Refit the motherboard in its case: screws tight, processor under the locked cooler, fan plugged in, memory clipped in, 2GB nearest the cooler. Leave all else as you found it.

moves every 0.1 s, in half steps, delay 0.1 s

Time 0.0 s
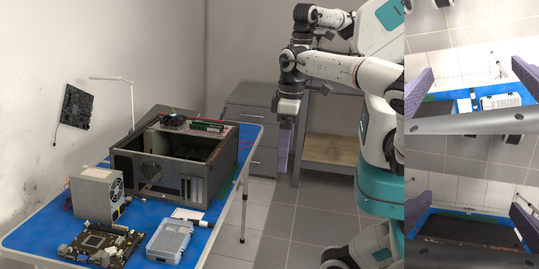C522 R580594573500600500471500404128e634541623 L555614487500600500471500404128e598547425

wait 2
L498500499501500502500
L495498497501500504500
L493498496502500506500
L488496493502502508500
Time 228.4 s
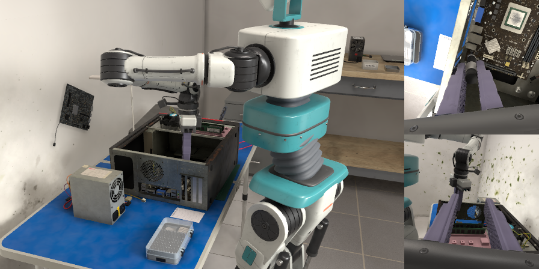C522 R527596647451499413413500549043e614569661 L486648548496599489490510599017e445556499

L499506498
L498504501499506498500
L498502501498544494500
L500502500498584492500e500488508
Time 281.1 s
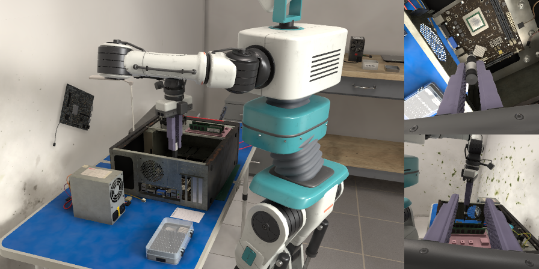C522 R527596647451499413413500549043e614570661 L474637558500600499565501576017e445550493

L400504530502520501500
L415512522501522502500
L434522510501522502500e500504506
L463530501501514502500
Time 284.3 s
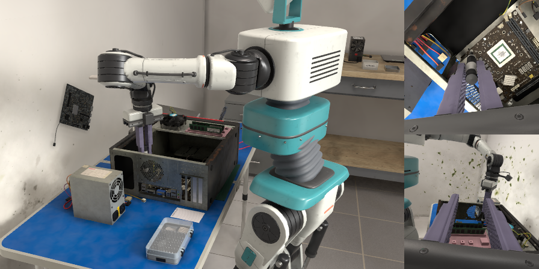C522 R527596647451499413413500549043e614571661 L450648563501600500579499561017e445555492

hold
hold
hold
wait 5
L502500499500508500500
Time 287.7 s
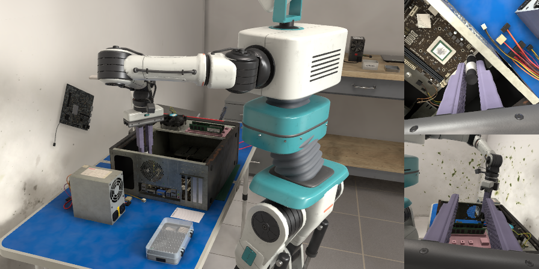C522 R527596647451499413413500549043e614569661 L451648563500600500417500445017e445554493

L498492501499494498500
L498492501499456498500
L501496502500416500500
L500500500500398500500
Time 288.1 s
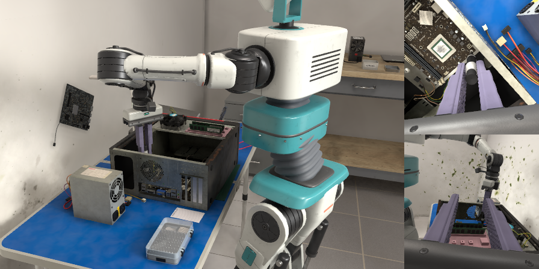C522 R527596647451499413413500549043e614569661 L450647563501600500425500434017e445554492

L500500500500394500500e500498500
L500500500500394500500
L502498499500396500500
L501500502498396501500
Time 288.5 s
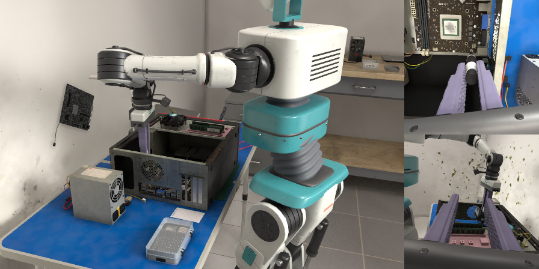C522 R527596647451499413413500549043e614569661 L450647563500600500495500400017e445554492

Re502500499 L501500502498394501500e499496504
L500500500500394500500
L498498501500396500500
L500500500500396500500
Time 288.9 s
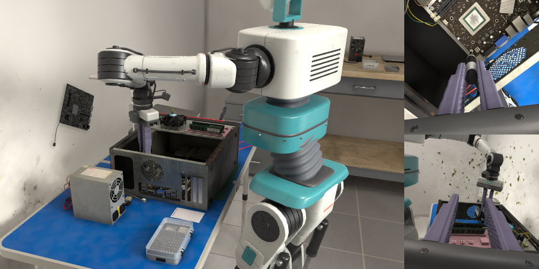C522 R527596647451499413413500549043e614569661 L451647563500600500568500427017e445554493

L500500500500394500500e501496502
L502500499501394502500
L500498500500394500500
L500500500500396500500
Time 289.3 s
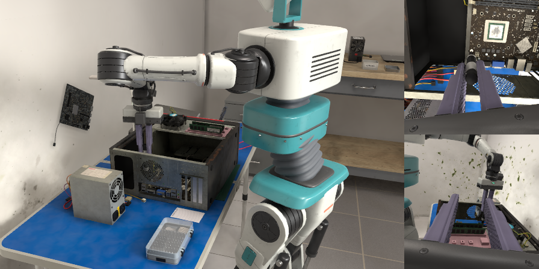C522 R527596647451499413413500549043e614569661 L451647563500600500600500498017e445554492

L498500499500402500500
L500500500500440500500
L500500500500480500500
hold
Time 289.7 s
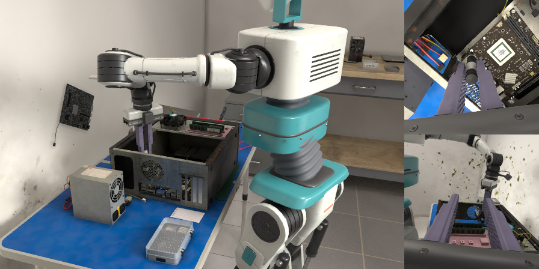C522 R527596647451499413413500549043e614569661 L450647563501600500580499559017e445555492

hold
L500500500500500500500
L500502500
L500504500
L500504500
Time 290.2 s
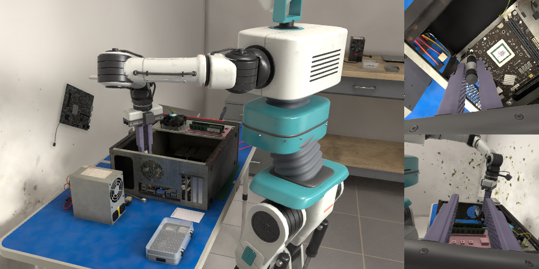C522 R527596647451499413413500549043e614569661 L450648563500600500580500561017e445555492

hold
hold
L500500500
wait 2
L500502500
L500502500500508500500
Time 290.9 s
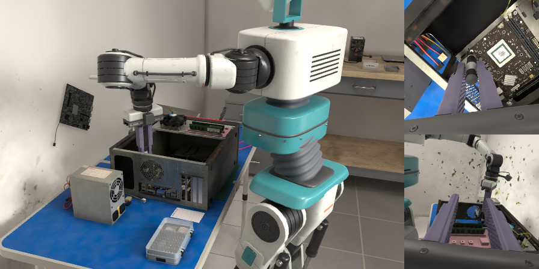C522 R527596647451499413413500549043e614569661 L450648563500600500580500561017e445555492

L500502500500544500500e500494508
L500502500500584500500
L501502502500602500500
L502502499500604500500
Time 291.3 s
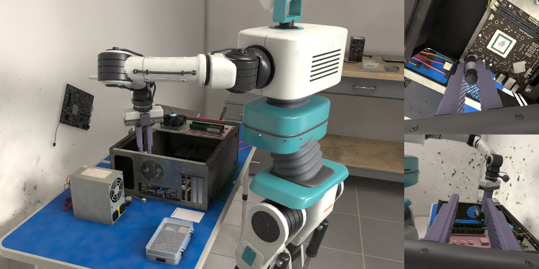C522 R527596647451499413413500549043e614569661 L450648563500600500598500522017e445555493

L502502499500604500500
L502502499500606500500e500498500
L500502500499606498500
L500502500499604498500
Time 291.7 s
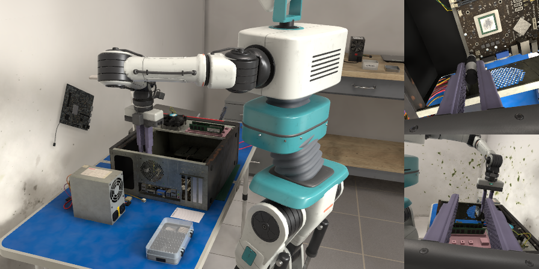C522 R527596647451499413413500549043e614569661 L451648563500600500583500445017e445555493

L502502499500604500500e500496500
Re502506499 L502502499500606500500
L501502498500606500500
L499502498500606500500e501496502
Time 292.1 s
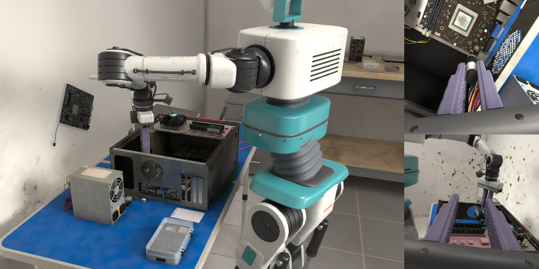C522 R527596647451499413413500549043e614570661 L451649563500600500519500402017e445554493

L498502499499606498500
L499500498500604500500
L498502501500604500500
L498502499500598500500
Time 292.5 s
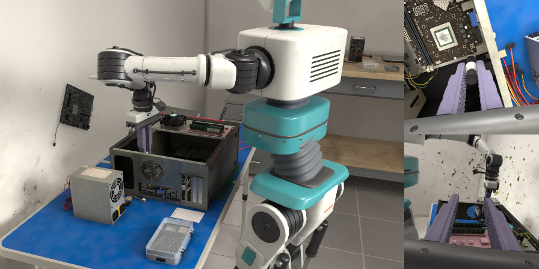C522 R527596647451499413413500549043e614570661 L451649563500600501442501418017e445554492

L498502499500562500500e500496506
hold
L500502500
hold
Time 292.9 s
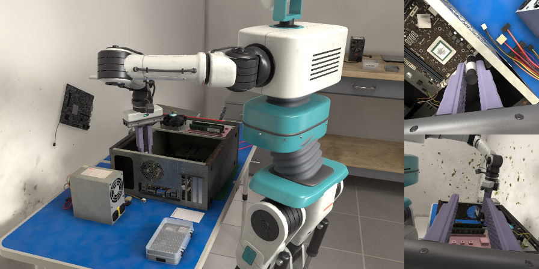C522 R527596647451499413413500549043e614569661 L450649563501600500416501445017e445553493

hold
L500500500
L500496500
L498490501500492500500
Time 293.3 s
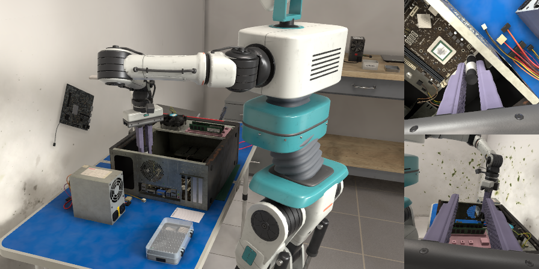C522 R527596647451499413413500549043e614569661 L450648563501600500416501445017e445553493

L501490502498456501500
L501496502498416501500
L500500500500398500500
L500500500500396500500e501496496
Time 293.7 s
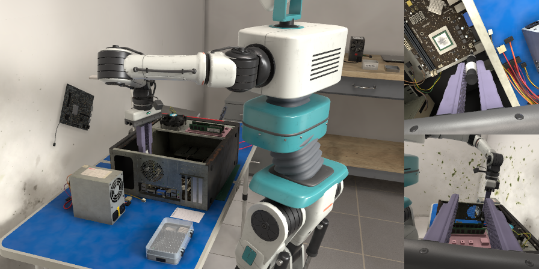C522 R527596647451499413413500549043e614569661 L450647563500600500447500415017e445553493

L500500500500396500500
L501498502500394500500
L501498502500394500500
L500500500500394500500
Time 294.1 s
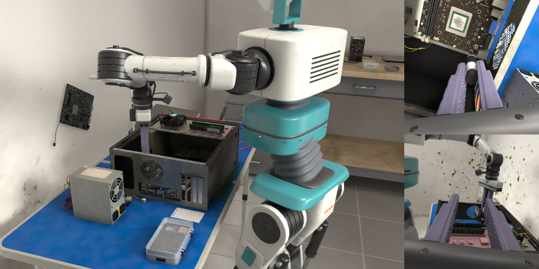C522 R527596647451499413413500549043e614570661 L450647563500600500524500403017e445553493

L500500500500396500500e500496500
L500500500500396500500
L500500500500394500500
L500500500500394500500
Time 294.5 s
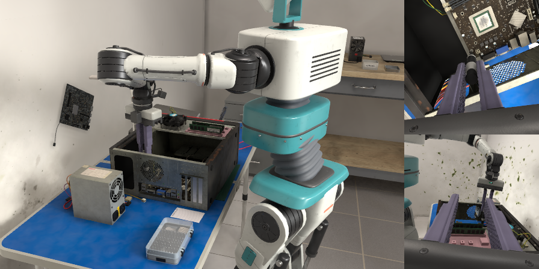C522 R527596647451499413413500549043e614570661 L450647563500600500587500450017e445553493

L500498500500396500500e500500500
L501500502498396501500
L499500502498394501500
L498500499500394500500e501500502
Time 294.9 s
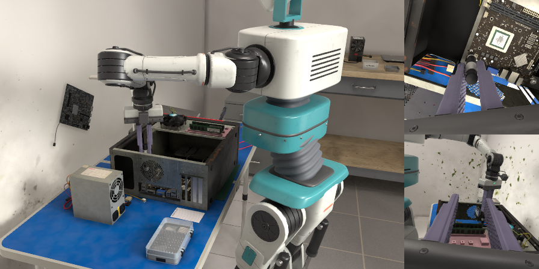C522 R527596647451499413413500549043e614570661 L451647563501600500596500527017e445554493

L498500499500394500500
L499500498500394500500
L499500498500396500500
L501498502498396501500e500494500
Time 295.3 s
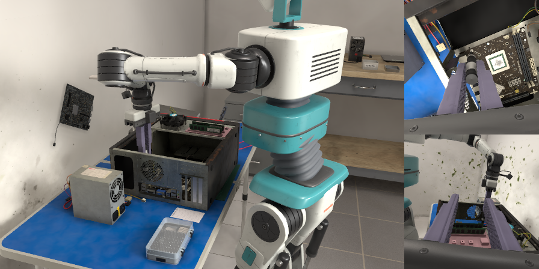C522 R527596647451499413413500549043e614570661 L450647563501600500547500588017e445554492

L501498502498394501500
L500500500498394501500
L501500498500396500500
L499500498500402500500
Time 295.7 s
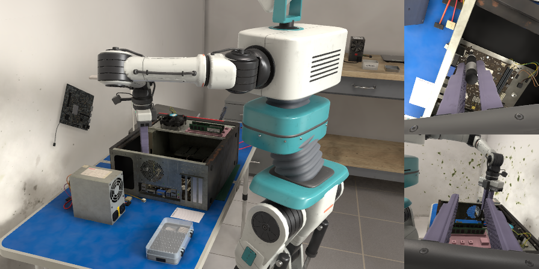C522 R527596647451499413413500549043e614570661 L450647563501600500469500595017e445554492

L499500498500438500500
L500500500
hold
hold
